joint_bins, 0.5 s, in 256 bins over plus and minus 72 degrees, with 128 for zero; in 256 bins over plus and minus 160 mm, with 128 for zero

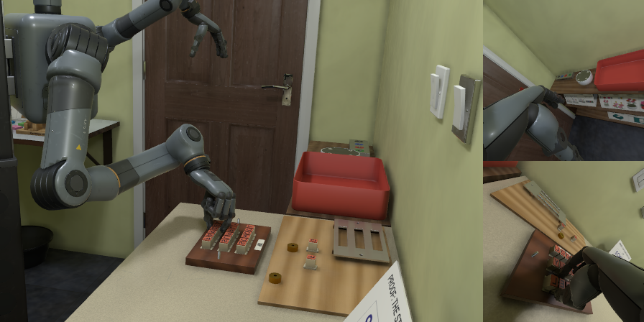R joints -22 29 -22 127 -25 -105 81, 332 -363 40, -17 -16 -97, 42 -90 8, 5, tips 16 31 123, 25 61 124, 6 45 64, -13 42 57. L joints 66 60 -37 116 62 -98 60, 588 148 413, 0 0 -100, -100 0 0, 96, tips 17 13 122, 29 -106 123, 6 -107 125, -18 -107 121. Torso joints 670. Camera -250 -1318 506, 54 80 -26, 83 -55 5

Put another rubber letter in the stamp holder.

128 128 128 128 128 128 128 27 126 116 131 129 139 131 128 128 128 128 128 128 128 128 128 128 128 128 128 255 128 128 128 128 128 128 128 128 128 128 128 128 128
